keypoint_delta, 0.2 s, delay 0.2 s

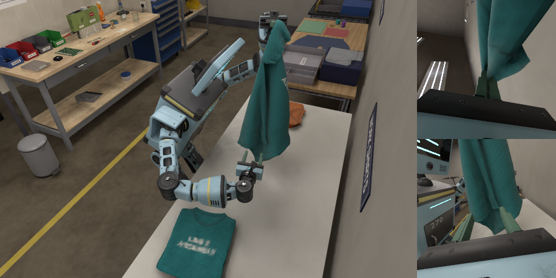R 172 884 943, 29 -5 96, 96 0 -29, 58. L 252 385 1153, -8 -22 -97, 100 0 -8, 2. Base. Camera 2013, -2 64 77, 100 3 0

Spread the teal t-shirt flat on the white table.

R570522550481509496468509515 L500500501495499500504499499 B500500500
